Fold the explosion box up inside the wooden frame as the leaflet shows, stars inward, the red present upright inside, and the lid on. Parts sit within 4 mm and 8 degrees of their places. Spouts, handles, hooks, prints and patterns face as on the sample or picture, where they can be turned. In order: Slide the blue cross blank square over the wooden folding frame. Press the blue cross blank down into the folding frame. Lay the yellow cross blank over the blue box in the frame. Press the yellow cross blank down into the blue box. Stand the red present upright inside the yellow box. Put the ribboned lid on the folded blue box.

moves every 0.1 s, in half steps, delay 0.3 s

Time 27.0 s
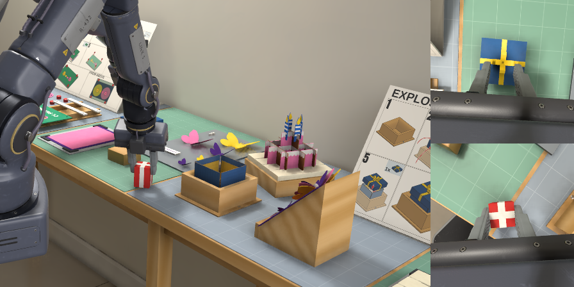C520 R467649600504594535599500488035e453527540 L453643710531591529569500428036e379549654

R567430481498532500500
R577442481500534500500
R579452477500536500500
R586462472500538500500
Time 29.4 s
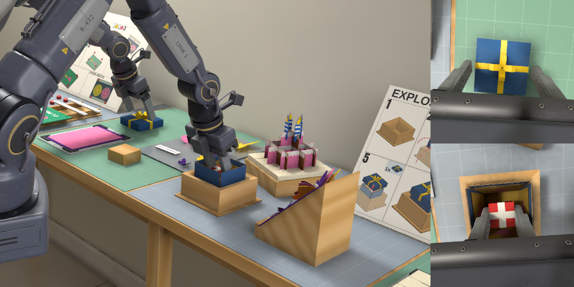C520 R511646588525593525571500429035e458531541 L455652711531591529569499428098e382556657

L498512498
L498510498
L500506498
hold
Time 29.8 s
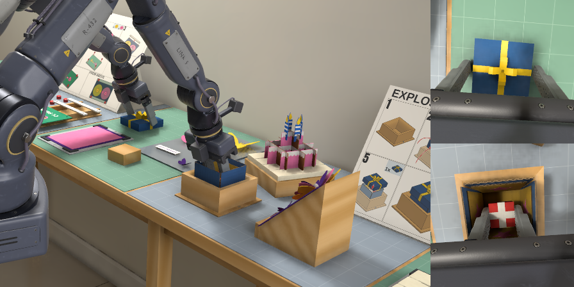C520 R511649588525593525571500429035e459532542 L455655711531591529569500428098e383558658

hold
hold
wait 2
L500496496
L501496494
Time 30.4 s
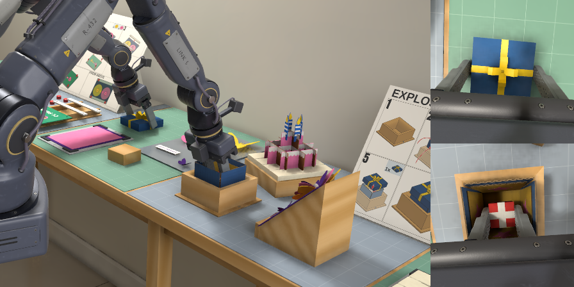C520 R511649588525593525571500429035e459532542 L455657712531591529569500428098e383559658

hold
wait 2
R500500498500500500506 L500498498502500500497
L500498498502500500496
hold
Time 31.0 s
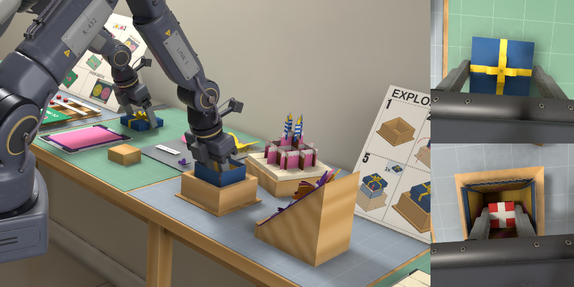C520 R511649588525593525571500429035e459532542 L456656711531591529569500428098e383559658

hold
hold
L498496498500500500497
hold
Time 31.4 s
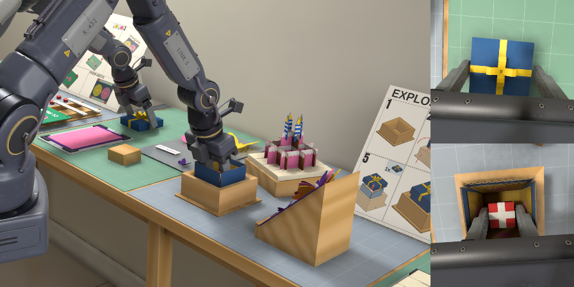C520 R511649588525593525571500429041e460532542 L456656711531591529569500428094e384558658

L498498498500500500497
hold
hold
R498488498 L500488498500500500497
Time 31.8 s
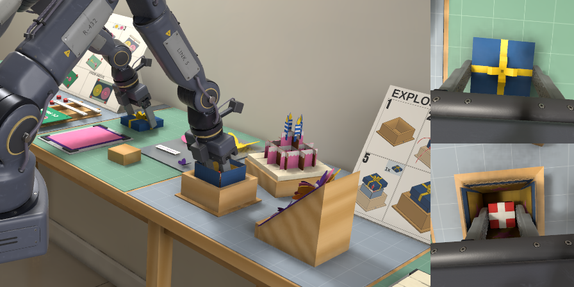C520 R511649588525593525571500429041e460532542 L456656711531591529569500428089e384558658

R498466498 L500466496
R498440496 L503440488
R501414494 L509420471
R504400478500502500500 L522414450
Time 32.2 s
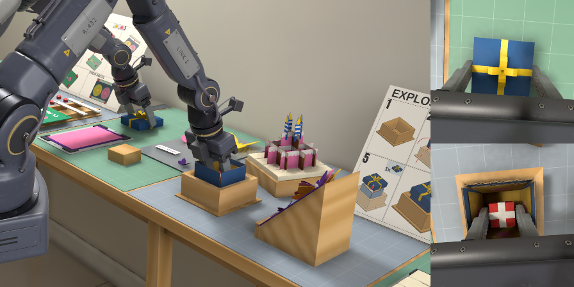C520 R511646588525593525571500429041e458530541 L456653711531591529569500428087e383557657

R511408453 L533430427e508448467
R518424430500502502500 L536446416
R524434416500504502500 L539452410
R525446408 L541454408
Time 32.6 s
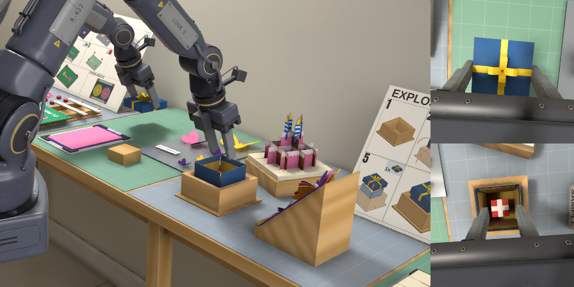C520 R512627583526593525570500429041e452520531 L460637701531591529569500428087e383544651

R525458402498502502500 L541458406
R526468398498504502500 L541462404
R526478396 L541468404
R526488396498502502500e502492450 L541474404500498500500e530482469
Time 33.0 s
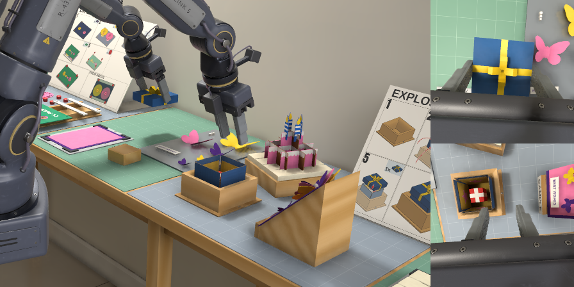C520 R517616567525594524569500428041e450515518 L468629684531591529569500428087e386537644

R526498400498502502500 L543478404
R520506416 L544480400
R513508437498502500500 L544482398
R508504465498502500500 L544484400
